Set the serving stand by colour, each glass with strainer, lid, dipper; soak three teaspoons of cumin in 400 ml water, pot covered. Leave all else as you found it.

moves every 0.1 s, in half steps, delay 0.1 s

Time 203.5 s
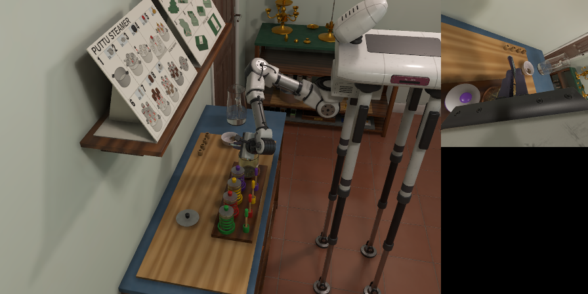C537 R508779625449548571518425564007e534707661

R473466588486512492500e542462599
R470494600487514490500e532500612
R468518604487514490500e525530615
R469532602484514491500
R468538599485514494500
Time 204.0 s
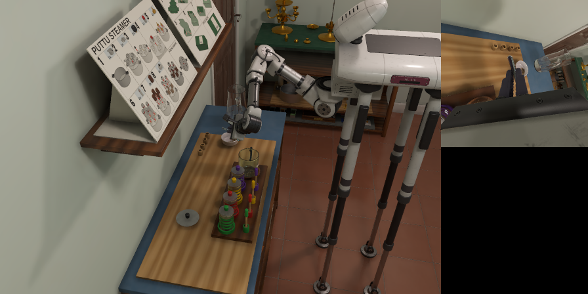C537 R501775649461560570520432570007e543703685

R469542598486512492500
R470546596486512492500e535522571
R469546598484512491500e536526568
R470546596484514491500e532552573
R470548596486514492500e531562570
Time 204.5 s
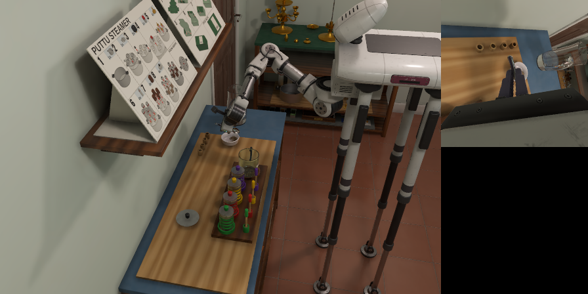C537 R493786674474572565524440576007e551710706

R470552594486512492500e528554556
R472556590488510493500e527540544
R474560580491508496500e519536532
R476564570
R483556545
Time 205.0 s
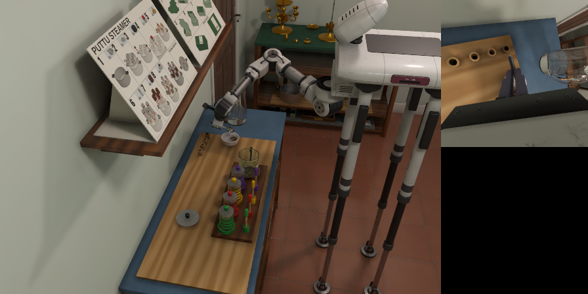C537 R486802699484579559528446580007e558725720

R492542523
R498526506
R499516502
R500506500
hold
